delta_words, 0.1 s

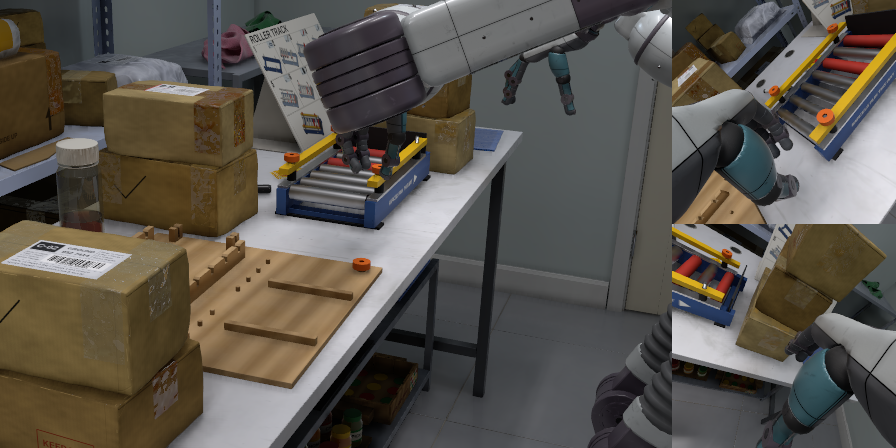R 447 450 2032, 0 100 0, -80 0 60, 119, tips 21 -14 152, 30 130 154, 6 130 155. L 78 474 1609, -1 100 0, 73 0 -69, 36, tips 21 -30 154, 34 -86 155, 9 -86 155. Base. Camera 617, 1 34 94, 100 -3 0

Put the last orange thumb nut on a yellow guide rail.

R down 1 tipaway 0t500500500i500500500m500500500 L left 8 down 8 near 57 ccw 2 close 1t500500500i500500500m500500499 B500500500
